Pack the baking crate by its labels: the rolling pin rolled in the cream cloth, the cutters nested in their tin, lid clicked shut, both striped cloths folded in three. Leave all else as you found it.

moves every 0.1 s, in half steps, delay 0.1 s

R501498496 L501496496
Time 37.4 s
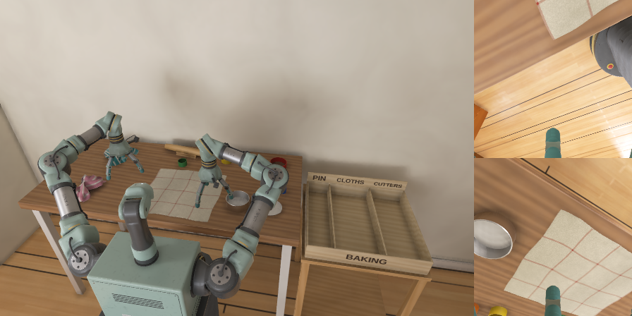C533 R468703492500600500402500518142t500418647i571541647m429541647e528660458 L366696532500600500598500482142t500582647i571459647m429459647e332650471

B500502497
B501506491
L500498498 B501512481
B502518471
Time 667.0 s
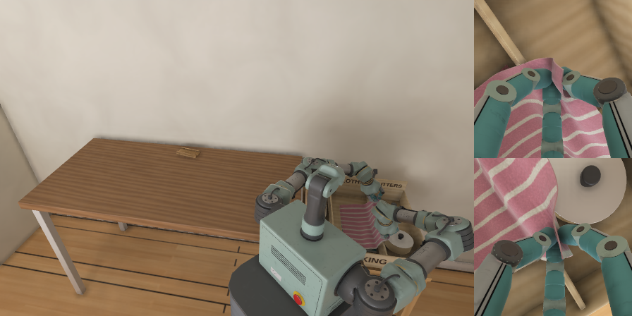C533 R664762489539587532537517409000t500497648i510508648m495506648e662679411 L675762548554584511584449479000t500509648i506495648m496496647e576698527

R485480501499500504500 L485478501499500506500
R484478500499500504500 L482476500497500505500
R481476502499500504500 L482472500497502505500
R479476501 L477476501
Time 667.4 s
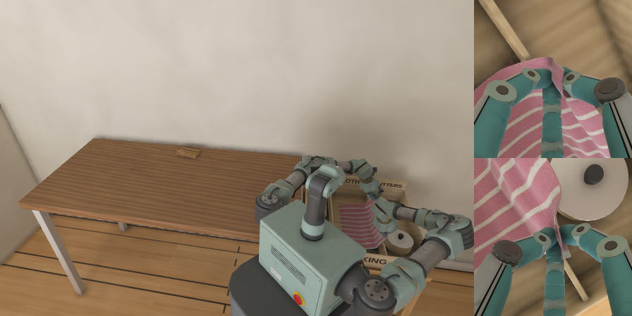C533 R661760489537588531537517409000t500497648i510508648m495506648e662677411 L673759548551585509585451480000t500509648i506495648m496496647e575696527

R477480503 L477478503497502503500
R475484502 L472484504
R472488504499500496500 L471486501496500501500
R470492503499500494500 L469492503497500497500
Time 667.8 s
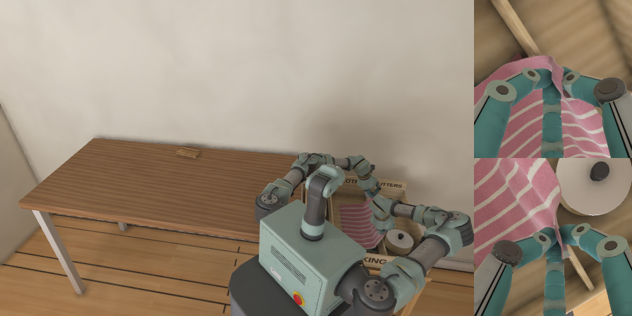C533 R658757490536588531536517408000t500497648i510508648m495506648e661675413 L669757549550586507586453480000t500509648i506495648m496496647e572694530

R469498503498502489500e476490533 L469496503
R469502503498502489500e473490535 L469502503497502495500
R469504503498502489500e470492538 L471504501495502495500
R472508504498502489500e473502537 L471508501495502495500
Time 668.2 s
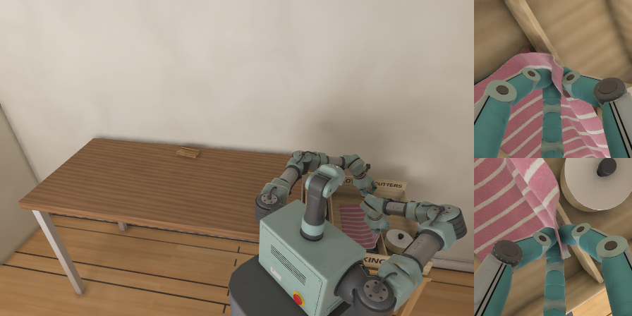C533 R652757491541586530537514408000t500497648i510508648m495506648e657673417 L664756550551586506585451480000t500509648i506495648m496496647e566693533

R473512502496504489500e473508537 L473510502496500493500
R475516502496502489500 L475514500497502493500
R475518502496502491500 L475518502497500493500
R477518503496502491500 L477518503497502493500
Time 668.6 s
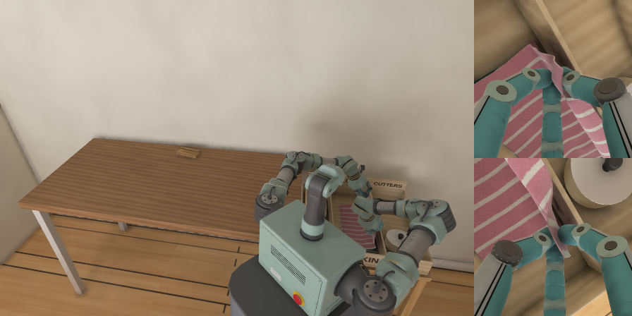C533 R648759492547584528536511407000t500497648i510508648m495506648e652673423 L660759551555584503583447481000t500509648i506495648m496496647e560696536

R477518503496504491500 L477518503496500493500
R477518501494504488500 L477518501496502493500
R477518501494504488500 L477518501496502493500
R477518503494502490500 L477516501497502493500
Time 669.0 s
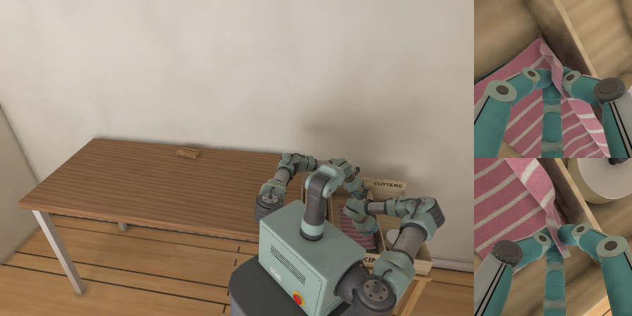C533 R645762493551582525535507407000t500497648i510508648m495506648e648675429 L657762552558582501581444482000t500509648i506495648m496496647e554699538

R477518503496502491500 L475518500497500493500
R477518503496502491500 L477518501497500493500
R477518501496502489500 L477518501496502493500e483518504
R477520503496502489500 L477518501496502493500
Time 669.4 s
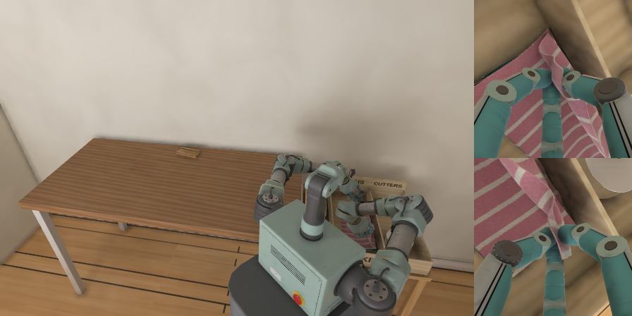C533 R641766493557579522534501406000t500497648i510508648m495506648e642677435 L652766552561579499578440483000t500509648i506495648m496496647e549702539

R477518503496502491500 L477518501
R477520503496504491500 L475520500497500493500
R477518503496504491500 L477518501497502493500
R479518501496502491500 L479516501496502493500
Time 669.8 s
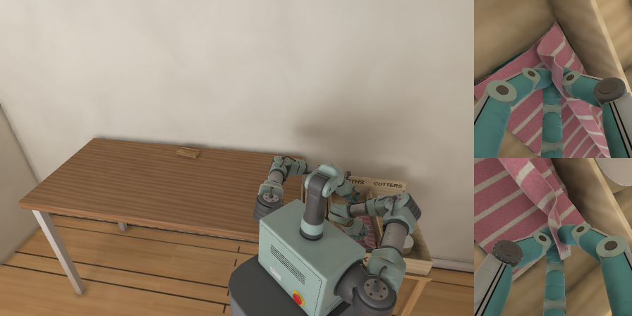C533 R637770494562576519532497405000t500497648i510508648m495506648e636680440 L649770553564577497575436483000t500509648i506495648m496496647e545705540

R482514500496502491500e475532519 L481514502
R485510501e485528511 L485510501497500495500
R488508499499502496500e492528506 L490506500
Re495520505 L493502496
